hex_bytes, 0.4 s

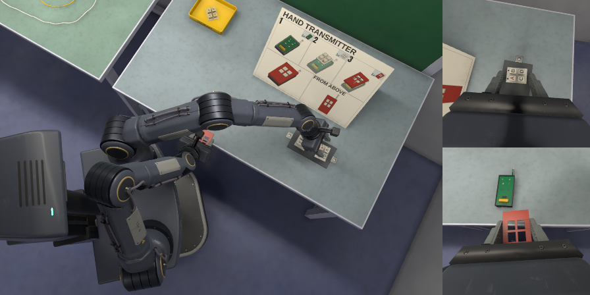R -64 1278 312, 26 78 57, 91 1 -42, 56. L 374 1275 281, 52 82 -24, -43 1 -90, 55. Base. Camera 1348, 0 98 21, 100 0 0

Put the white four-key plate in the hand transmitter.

80080080080080080093A7F480482D800800800804800800800
